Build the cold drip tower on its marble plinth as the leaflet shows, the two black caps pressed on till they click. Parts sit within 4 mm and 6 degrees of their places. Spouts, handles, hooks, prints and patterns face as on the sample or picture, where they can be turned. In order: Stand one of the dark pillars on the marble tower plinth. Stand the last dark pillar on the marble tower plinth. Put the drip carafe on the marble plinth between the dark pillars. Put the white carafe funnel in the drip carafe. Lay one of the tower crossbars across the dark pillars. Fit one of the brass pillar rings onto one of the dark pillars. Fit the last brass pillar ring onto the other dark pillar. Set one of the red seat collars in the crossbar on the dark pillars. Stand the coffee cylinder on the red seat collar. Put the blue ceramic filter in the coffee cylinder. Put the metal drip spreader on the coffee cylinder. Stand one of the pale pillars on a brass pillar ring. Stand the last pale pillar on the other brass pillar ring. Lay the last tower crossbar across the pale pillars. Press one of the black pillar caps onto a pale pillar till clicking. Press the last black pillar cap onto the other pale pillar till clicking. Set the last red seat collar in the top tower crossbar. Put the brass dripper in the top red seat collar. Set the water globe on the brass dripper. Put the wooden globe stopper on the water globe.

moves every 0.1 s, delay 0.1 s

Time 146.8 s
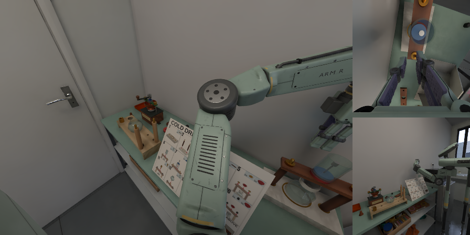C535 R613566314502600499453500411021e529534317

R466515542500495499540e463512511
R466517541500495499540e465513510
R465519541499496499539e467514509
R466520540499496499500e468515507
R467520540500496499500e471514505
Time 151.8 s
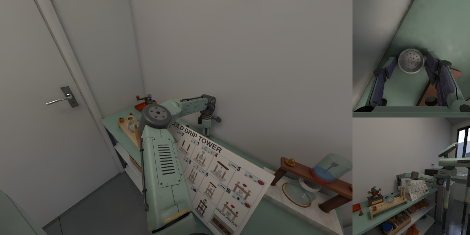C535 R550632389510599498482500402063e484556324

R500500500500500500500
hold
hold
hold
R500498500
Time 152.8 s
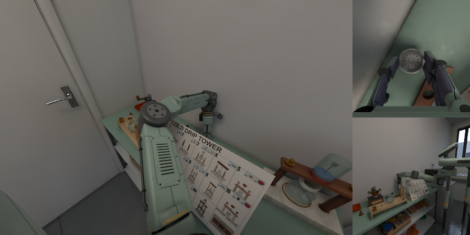C535 R551624388510599498481500402052e484554323

R523467471499504500500e498494497
R528468465500505500500e499496498
R530470464500504500500e502499500
R530470465499504500500e506498501
R530471465499504500500e510495501
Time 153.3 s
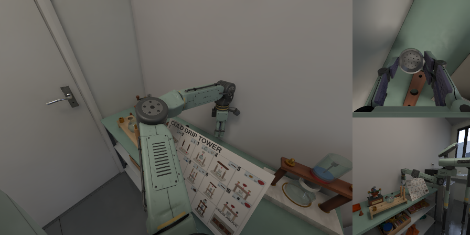C535 R565607371510599498475500403052e483549322

R530471465499504500500e512498503
R530470465500504500500e514496502
R530469466500504500500e517489500
R530468465499504500500e520484498
R529468466499504500500e521483497
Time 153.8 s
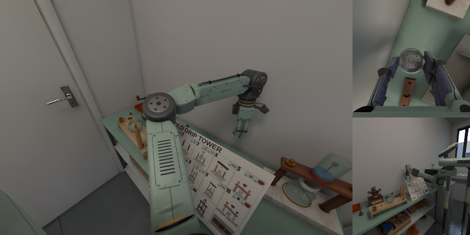C535 R580591353510599497468500405052e490546322

R529469465500504500500
R530470465500504500500e525494501
R530470465499504500500e528496501
R530471466499504500500
R531471464500504500500
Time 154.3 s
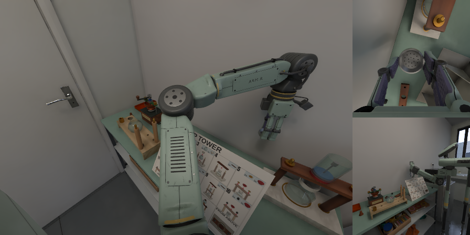C535 R596575335509599495461499408052e503540322

R532474462500504499500
R531478462500504499500
R533482460500505500500e533486489
R534487460500505500500e534487488
R532493462500504500500
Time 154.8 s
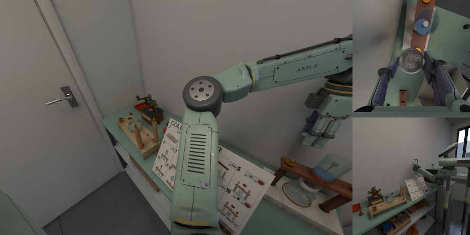C535 R612563315509599495454500411052e520533318

R529499465500504499500e531503494
R522504474500503499500e526512500
R514506484
R506505493
hold
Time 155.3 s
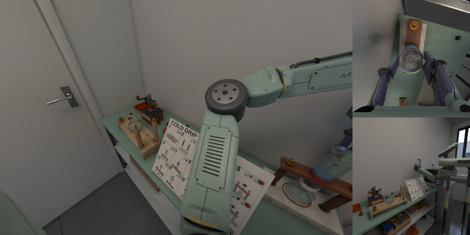C535 R624564301509599495449500414052e534534315

hold
hold
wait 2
R500502500
R500504500
R500506500
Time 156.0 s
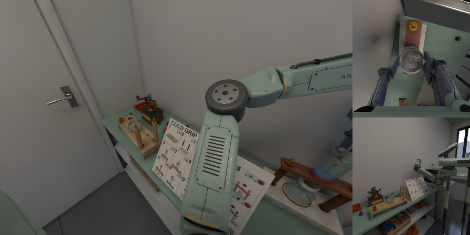C535 R624564301509599495450500414052e534534315

R500507500
R500508500500501500500
R500508501
hold
R500501500
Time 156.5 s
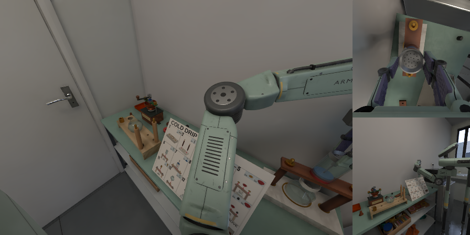C535 R624568301509599494449500414052e534536316

hold
hold
R500500500500500500518
hold
R500500501
hold
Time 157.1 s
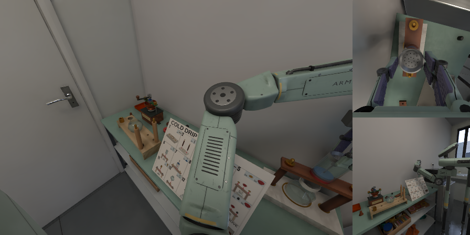C535 R624569301509599494449500414058e534536317

hold
hold
R500496500
R500488500
R499485500
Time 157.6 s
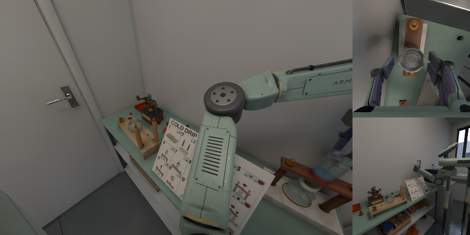C535 R624567301509599494449500414070e534536316

R498488500
R493494503500498500500
R484497508500497500500
R472499514500496499490
R460500519499494499500e456501510
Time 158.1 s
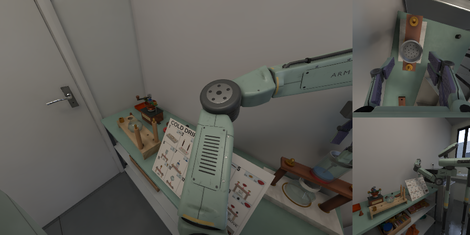C535 R619563303510599495451500413070e531534316

R453500522499492499500e448501508
R450500523499491499500e446504506
R448501523499491499500e446507504
R447501524499490499500e445509501
R447500524499490499500e447509497
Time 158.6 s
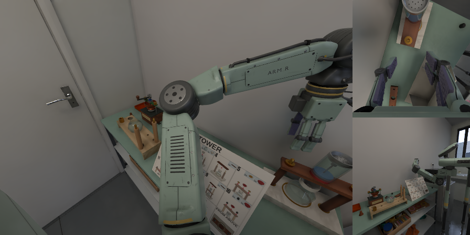C535 R594563315514599495465500406060e505536320

R448500524499490499500e449509494
R448500523499490499500e451510491
R448501523499490499500
R447501523500489499500e453504481
R447500523500489499500e452497473
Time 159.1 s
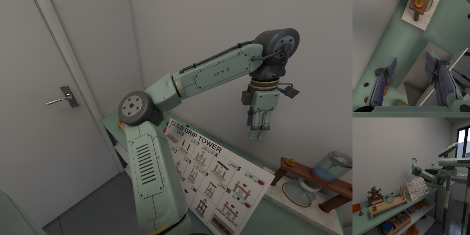C535 R569563326517598497481500402060e478542317

R448500521500489499500e458500474
R447501521499489499500e462506477
R446502522500489499500e463499470
R447501522500489499500e467498469
R447501521500489500500e472504474
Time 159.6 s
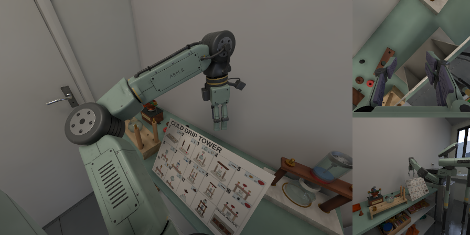C535 R538564339521598501503500400060e455543303

R447502522500489499500e475510479
R448502522500490499500e478510481
R446502522500489499500e480502476
R448503522501489499500e484495474
R447504523501488499500e486498477
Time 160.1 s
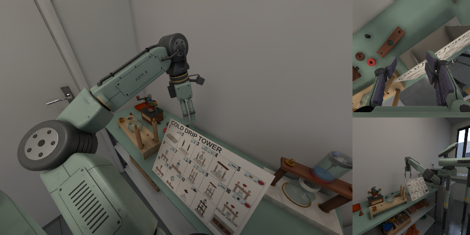C535 R510565350523597505523499403060e442546290

R448505523501489499500e489505486
R447506524501489500500e490508489
R451508523501489500500e493507493
R455510521500490500500e494507494
R463511518500491500500
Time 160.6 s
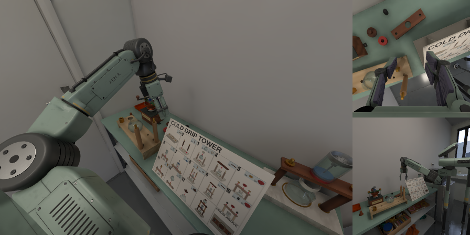C535 R483568362523597510542500409060e436548282

R475510513501494500500
R487507507501496500500
R495503503
hold
hold
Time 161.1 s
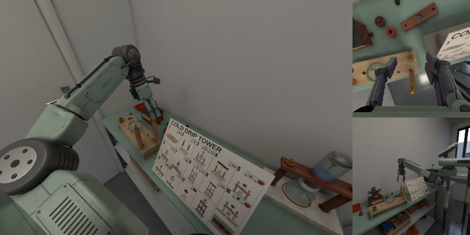C535 R474572367523597513549500413060e434551281

hold
R500509500
R500518500500501500478
R500529500
R500533500e493515495
R500534500
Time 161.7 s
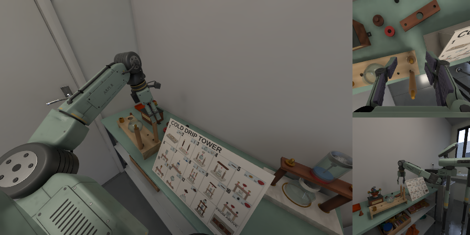C535 R474579367523597512549500413057e432555281

R500530499
R500524500
R500516500
R500508500
hold
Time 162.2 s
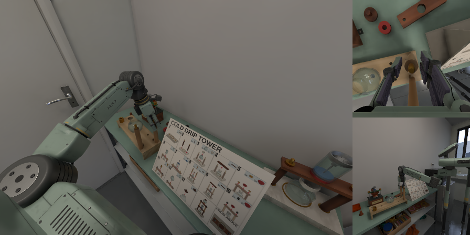C535 R474592367523597512549500413038e430562279

hold
R500499500500500500472
hold
hold
hold
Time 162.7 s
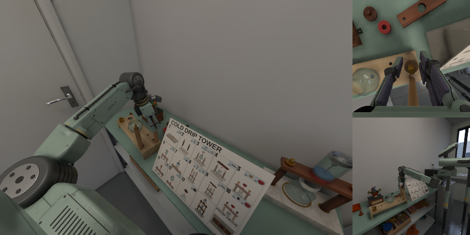C535 R474593367523597513549500413032e429562279

hold
hold
hold
hold
R500499500
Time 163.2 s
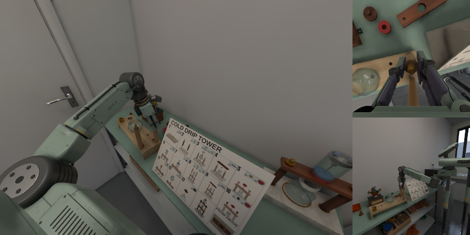C535 R474593367523597513549500413023e429562279

R500492500
R500483500
R501475500e505484503
R504471501e507481504
R514466503500503500500e511480510
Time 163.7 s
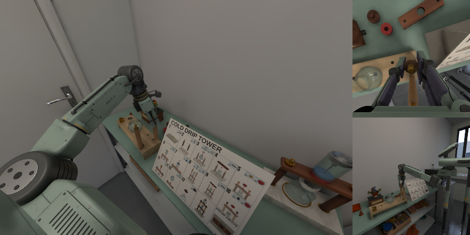C535 R474586367523597512549500413023e431559279

R526463506500507500500e516481517
R537465506501510500500e520480523
R544469504501510500500e521483523
R548472500500511499500e521486521
R550475496500511499500e522486520
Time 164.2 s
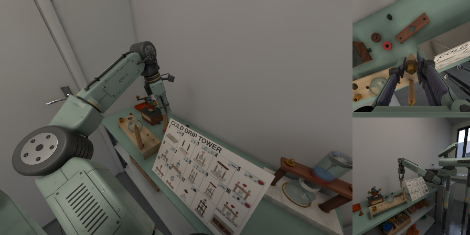C535 R491568369524596510536500407023e439549288

R551478491500511499500e520487516
R551480486500511499500e518488514
R550481481500510499500e516489511
R549483478500510499500e516489510
R549485475500509499500e516490509
